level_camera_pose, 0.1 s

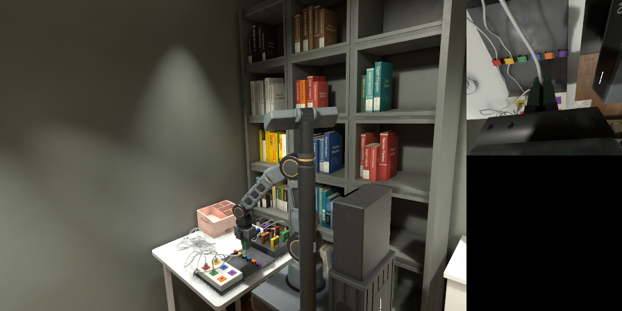R 22 643 1145, 5 100 6, 69 1 -72, 3. Base. Camera 762, -1 18 98, 100 6 0
R506661536505600506569501428003 B500500500

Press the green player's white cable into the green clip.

R506669540505600506578500437004
